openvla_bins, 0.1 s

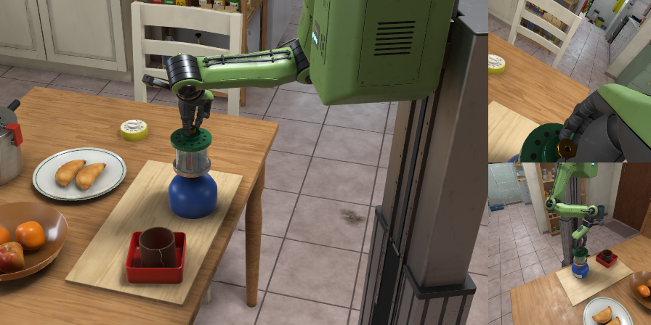R -127 -84 1611, -10 81 57, 32 -52 79, 18, tips 14 30 124, 24 64 125, 6 63 124, -10 43 56. Base. Camera 1086, 1 -83 -56

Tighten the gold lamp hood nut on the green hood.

128 128 128 128 122 119 52 129 127 128 129 130 128 128 129 128 128 128 128 128 128 128
